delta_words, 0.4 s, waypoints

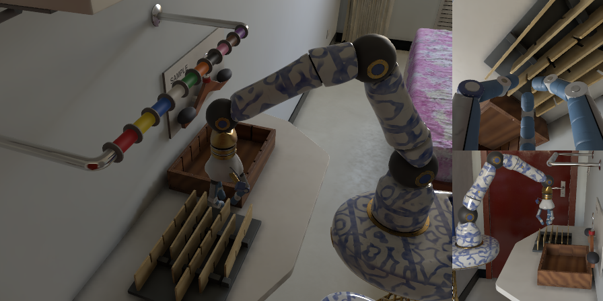R -12 718 785, 1 100 1, -100 0 10, 19, tips 0 -22 145, 13 8 144, -13 8 144. Base. Camera 873, -1 58 81, 100 1 0

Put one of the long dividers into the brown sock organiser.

R left 58 down 45 near 50 cw 16 tipleft 1 open 10t500499502i507503502m494504502 B500500500
